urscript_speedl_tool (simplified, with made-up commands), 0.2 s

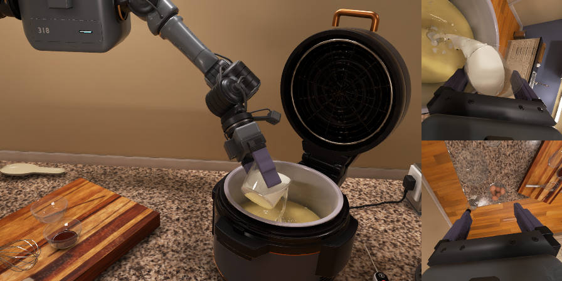R -845 153 741, 0 100 0, 100 0 -5, 94. L 124 395 625, 41 67 -61, 5 -69 -72, 87. Camera 669, 1 43 90, 100 -3 0

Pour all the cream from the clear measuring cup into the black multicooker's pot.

right: speedl(in_tool([0.000, 0.000, 0.000, 0.00, 0.00, 0.00]), a=5)
right: rq_move(0)
left: speedl(in_tool([0.013, 0.004, 0.010, -0.12, 0.01, -0.38]), a=5)
left: rq_move(31)
